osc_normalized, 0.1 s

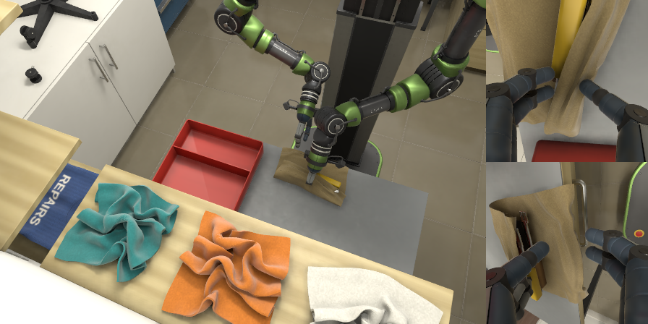R 255 -124 49, 49 4 -87, -87 3 -49, 40, tips 0 -29 145, 12 28 146, -12 28 147. L 376 -42 59, -2 -5 -100, 100 0 -2, 27, tips 0 23 144, 12 -22 146, -12 -21 145. Base. Camera 951 33 1183, -42 -24 -88, -38 92 -8

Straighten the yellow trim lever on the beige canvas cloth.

[0.000, 0.000, 0.000, 0.000, 0.000, 0.000, 0.37, 0.000, 0.000, 0.000, 0.000, 0.000, 0.000, 0.000, 0.000, 0.000, 0.003, 0.001, 0.000, 0.000, 0.000, 0.000, 0.83, 0.000, 0.008, 0.004, 0.000, -0.007, 0.004, 0.000, -0.008, 0.003, 0.000, 0.000, 0.000]
